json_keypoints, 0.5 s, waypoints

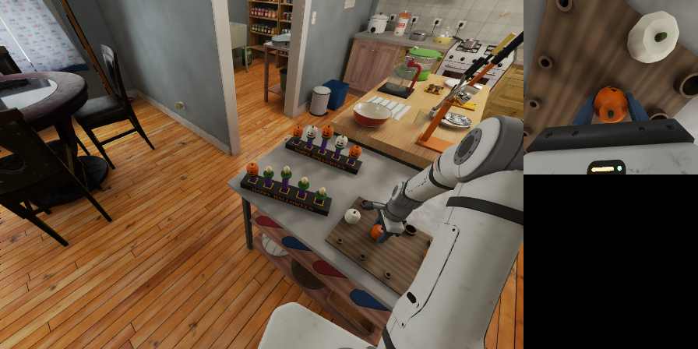R 557 -26 33, 0 0 -100, 95 32 0, 55. Base. Camera -4 188 745, 63 33 -71, 46 -89 0
{"arm": {"points": [557.8, -26.2, 153.5, 522.0, -38.4, 33.6, 592.9, -14.4, 33.4]}, "base": [0.0, 0.0, 0.000]}

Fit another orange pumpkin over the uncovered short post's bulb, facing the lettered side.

{"arm": {"points": [558.3, -22.8, 171.2, 524.0, -34.8, 51.3, 591.9, -11.1, 51.1]}}
